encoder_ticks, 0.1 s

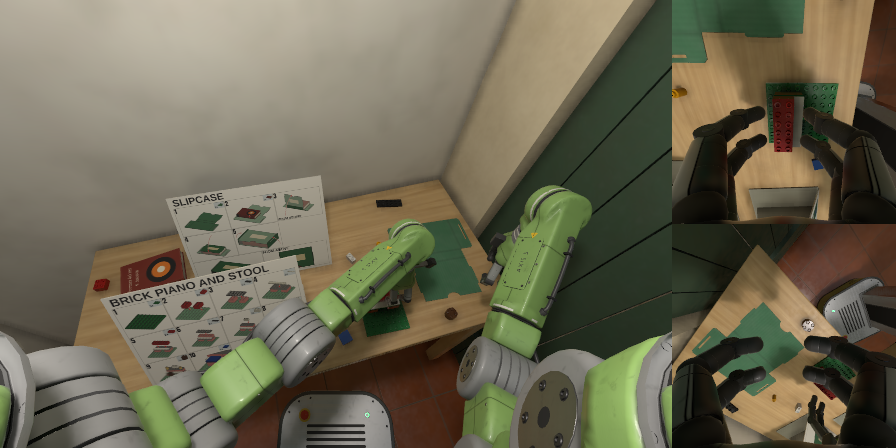R joints 30 -20 68 63 122 146 -59, 419 -393 200, 0 0 -100, -87 49 0, 40, tips 18 -28 131, 18 28 130, -18 28 130, -18 -28 131. L joints -46 7 56 23 32 -104 88, 422 -158 96, 1 0 -100, -99 -16 -1, 41, tips 19 28 146, 18 -29 147, -18 -28 146, -18 28 146. Torso joints 826. Base. Head 0 55. Camera 103 -1 863, 57 0 -82, 0 -100 0
2390,1823,2827,2768,3434,3706,1378,40,18,-28,131,18,28,130,-18,28,130,-18,-28,131,1522,2129,2689,2309,2414,870,3050,41,19,28,146,18,-29,147,-18,-28,146,-18,28,146,826,0,0,2048,2048,2674

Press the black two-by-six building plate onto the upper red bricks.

2390,1823,2827,2768,3434,3706,1379,40,18,-28,131,18,28,130,-18,28,130,-18,-28,131,1522,2133,2689,2305,2416,866,3053,41,19,28,146,18,-29,146,-18,-28,146,-18,28,146,826,0,0,2048,2049,2674
